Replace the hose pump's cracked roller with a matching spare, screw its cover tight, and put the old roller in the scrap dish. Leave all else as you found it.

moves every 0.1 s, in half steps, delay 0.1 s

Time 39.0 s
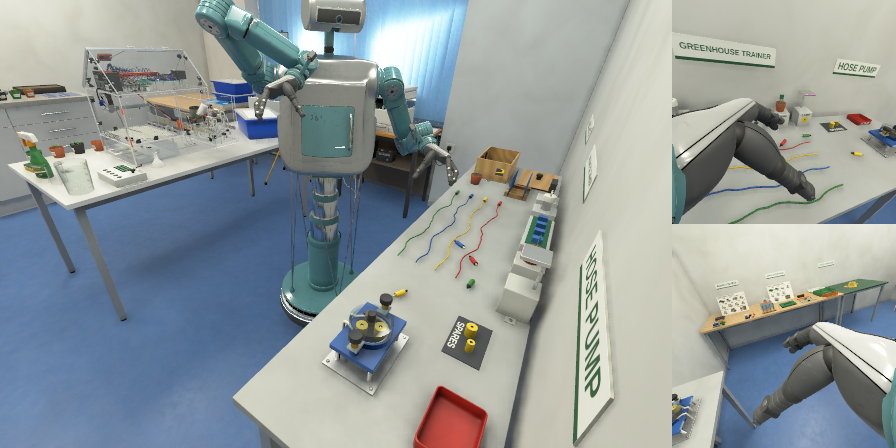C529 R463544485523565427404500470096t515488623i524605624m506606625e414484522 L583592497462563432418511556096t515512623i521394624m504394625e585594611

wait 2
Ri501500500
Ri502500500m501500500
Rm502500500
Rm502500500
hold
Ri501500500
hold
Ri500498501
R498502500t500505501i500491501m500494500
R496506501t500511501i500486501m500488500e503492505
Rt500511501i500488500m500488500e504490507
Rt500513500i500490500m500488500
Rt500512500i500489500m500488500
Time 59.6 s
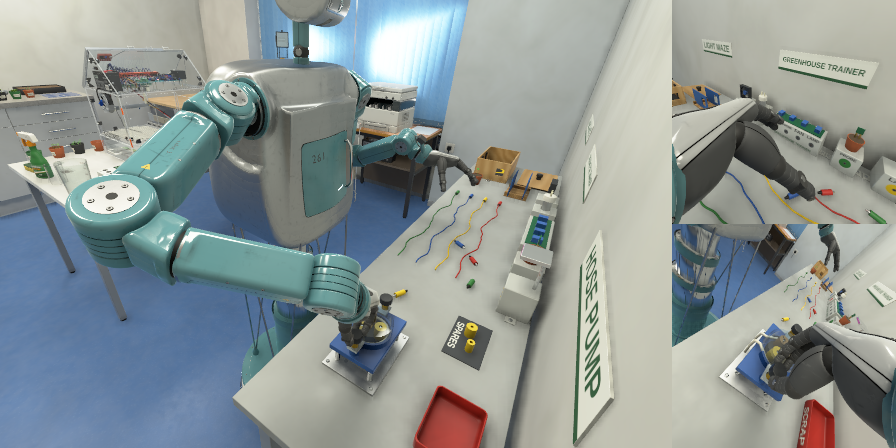C529 R512615354500600500549500587019t516530624i524564625m506565625e435552339 L600592484533563430407511466096t515512623i521394624m504394625e509594552

R502500501498386500500e602510504
R500500502498386500500
R500500502498386500500
R500500502498386500500e579488512
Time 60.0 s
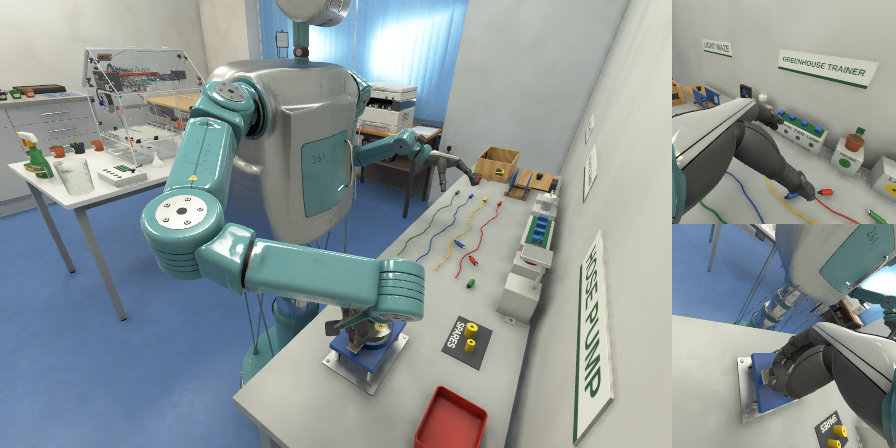C529 R512615354501600500470500595019t516530624i524564625m506564625e455555340 L600592484533563430407511466096t515512623i521394624m504394625e509594552

R502500501498388500500t499512497i499494499m500495499e572464507
R500498502498410500500t500505499i499498500m500498500e552454502
R500500502498440500500t500499500i500501500m500501500e533464500
R500500502498468500500
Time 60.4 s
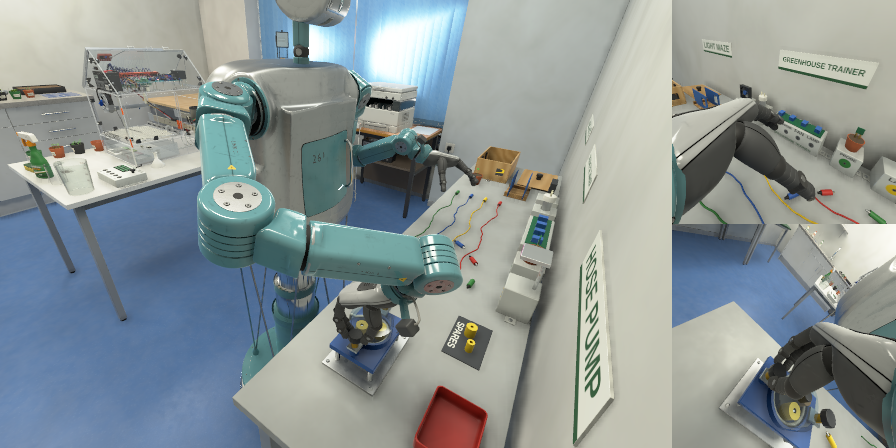C529 R512615354500600501413500549020t516529624i524564625m506564625e469550342 L600592484533563430407511466096t515512623i521394624m504394625e509594552

Rt499499500i500502500m500502500
Rt499498500i500502500m500503500
Rt499497500i500504500m500504500
Rt499497500i500503500
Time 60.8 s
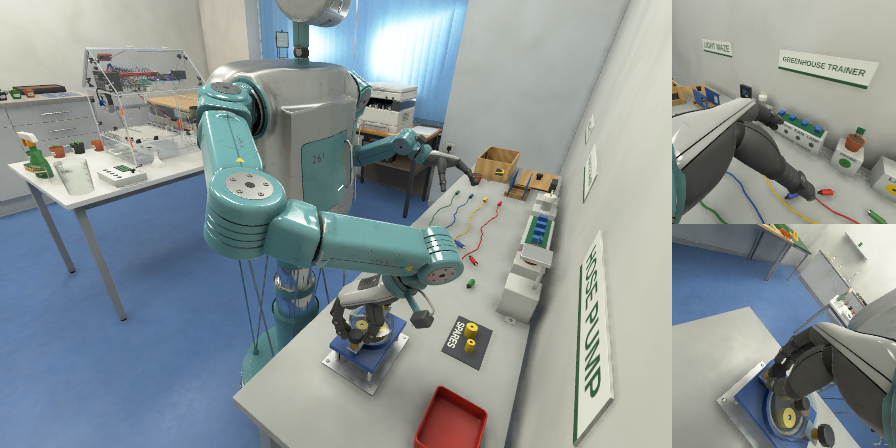C529 R512615354500600500407500536024t516527624i524566625m506566625e471547342 L600592484533563430407511466096t515512623i521394624m504394625e509594553

Rm500503500
R500502498500508500500i500502500
R500502498500522500500
R500500498500546500500t499499500
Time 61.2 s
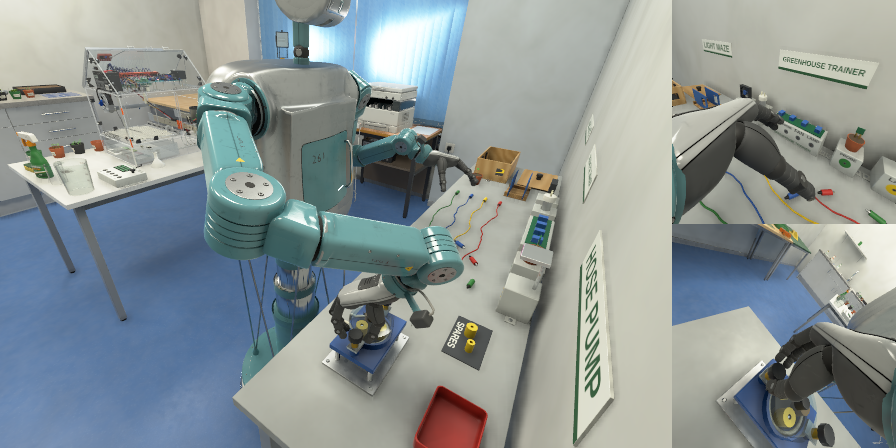C529 R512615354500600500408500538030t516524624i524569625m506570625e471548342 L600592484533563430407511466096t515512623i521394624m504394625e509594553

R500500500500580500500
R500502498500604500500e443498485
R500500498500612498500
R500498498501612498500
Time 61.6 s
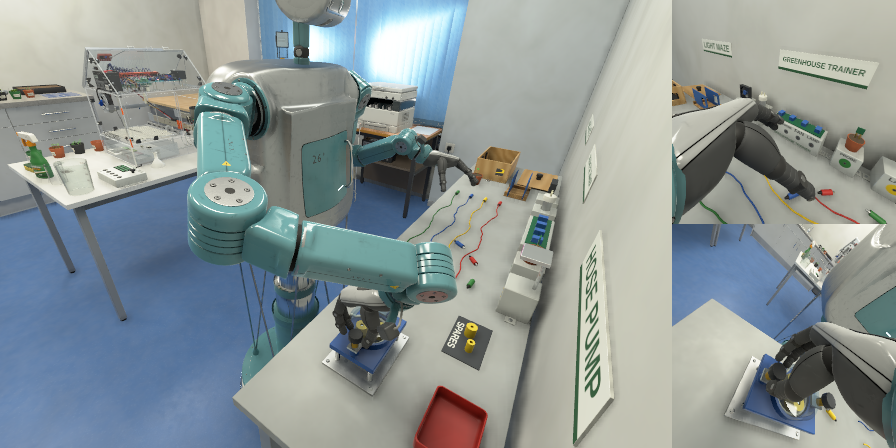C529 R512615354500600500438500579032t515523624i524570625m506570625e464548340 L600592484533563430406511466096t515512623i521394624m504394625e509594553

R498500500502612500500
R498500499502612500500
R498500500500612500500e401480498
R498500500500610498500
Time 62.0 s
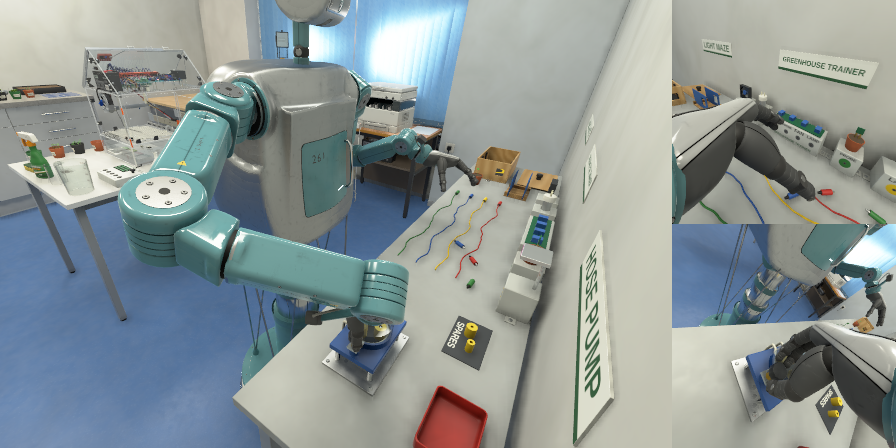C529 R512615354500600500515500599032t515523624i524570625m506570625e446548338 L600592484533563430406511466096t515512623i521394624m504394625e509594553

R498500500500608498500
R498500500500600498500
R499500502501584498500
R499500502501572498500
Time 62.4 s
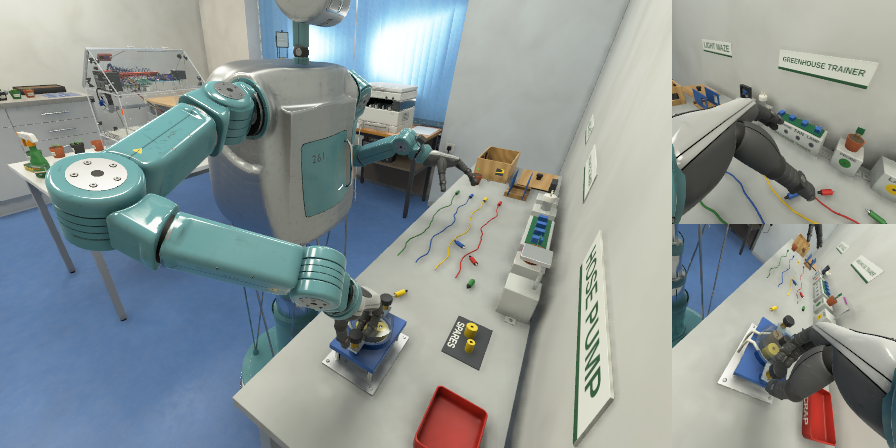C529 R512615353499600499580501561032t515523624i524570625m506570625e428543339 L600592484533563430406511466096t515512623i521394624m504394625e509594553

R499500502502568500500
R500498502502566500500
R500500502500568500500
R500500502500568500500e491520506
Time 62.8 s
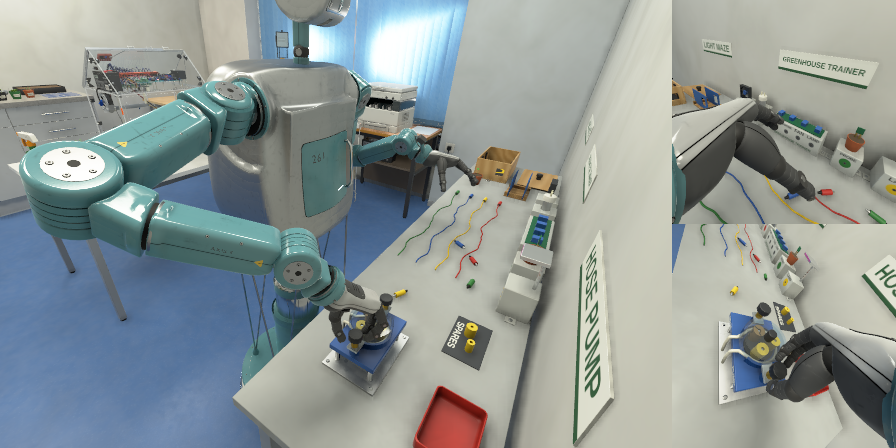C529 R512615354500600500599500515032t515523624i524570625m506570625e422541340 L600592484533563430407511466096t515512623i521394624m504394625e509594553

R502500501500578500500e499538506
R502500500500596500500
R503498497500610498500t500505500i500496500m500495500
R503498497498614499500
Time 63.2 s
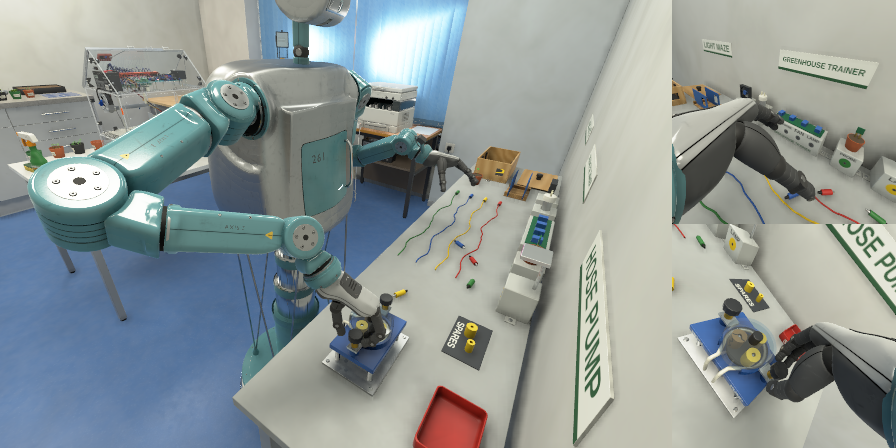C529 R512616354499600501591501459032t515523624i524570625m506570625e423548341 L600592484533563430407511466096t515512623i521394624m504394625e509594552

R500500500498598499500t500505500i500496500
R500500500498570500500t500504500i500495500m500495500
R500500500500540502500t500504500
R500500500500516502500t500501500i499500500m501500500
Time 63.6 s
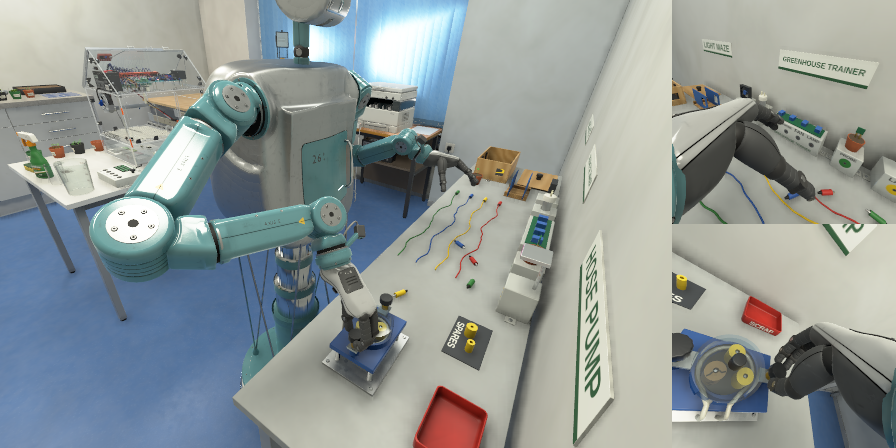C529 R512615354501600500545500411023t515528624i524566625m506565625e435561343 L600592484533563430407511466096t515512623i521394624m504394625e509594552

R500502500498496500500t501506498i499498499m500498498
R498502500498478500500t502512496i499495498m500495497
R498502500500450502500t503516495i499493498m499493497
R500500500500416502500
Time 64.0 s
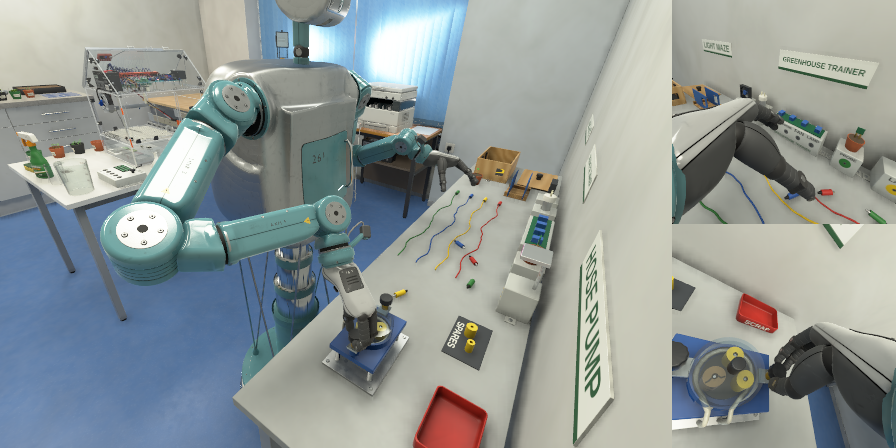C529 R512615354501600500545499411021t515529624i524565625m506565625e435561343 L600592484533563430407511466096t515512623i521394624m504394625e509594552

R500500500500394500500t501514496i499493498
R498500500502386500500
R498500500502396500500
R500500500502412500500
